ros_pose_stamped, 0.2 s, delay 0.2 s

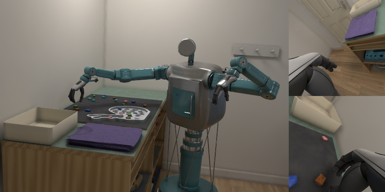R 700 -467 928, 0 0 -100, 100 -5 0, 34, tips 15 22 124, 24 71 125, 7 72 125. L 369 441 1080, 0 0 -100, -100 0 0, 96, tips 15 12 123, 21 -106 124, 4 -106 125. Base. Camera 1706 1303 1406, -66 -72 -21, -74 67 5
right_pose: {position: {x: 0.6997, y: -0.4672, z: 0.9285}, orientation: {x: 0.724, y: 0.690, z: -0.001, w: 0.001}}
right_gripper: {position: 0.0339}
right_thumb: {thumb_x: 0.0150, thumb_y: 0.0225, thumb_z: 0.1241}
right_index: {index_x: 0.0241, index_y: 0.0712, index_z: 0.1252}
right_middle: {middle_x: 0.0065, middle_y: 0.0716, middle_z: 0.1248}
left_pose: {position: {x: 0.3692, y: 0.4407, z: 1.0796}, orientation: {x: 0.707, y: -0.707, z: 0.000, w: 0.000}}
left_gripper: {position: 0.0960}
left_thumb: {thumb_x: 0.0152, thumb_y: 0.0120, thumb_z: 0.1231}
left_index: {index_x: 0.0212, index_y: -0.1057, index_z: 0.1242}
left_middle: {middle_x: 0.0041, middle_y: -0.1062, middle_z: 0.1253}
base: {forward: 0.0000, left: 0.0000, turn_left: 0.000}

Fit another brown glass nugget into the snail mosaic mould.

right_pose: {position: {x: 0.7024, y: -0.4645, z: 0.9230}, orientation: {x: 0.724, y: 0.690, z: -0.001, w: 0.001}}
right_gripper: {position: 0.0340}
right_thumb: {thumb_x: 0.0150, thumb_y: 0.0226, thumb_z: 0.1241}
right_index: {index_x: 0.0233, index_y: 0.0711, index_z: 0.1252}
right_middle: {middle_x: 0.0066, middle_y: 0.0715, middle_z: 0.1248}
left_pose: {position: {x: 0.3694, y: 0.4409, z: 1.0795}, orientation: {x: 0.707, y: -0.707, z: 0.000, w: 0.000}}
base: {forward: 0.0002, left: 0.0001, turn_left: 0.000}
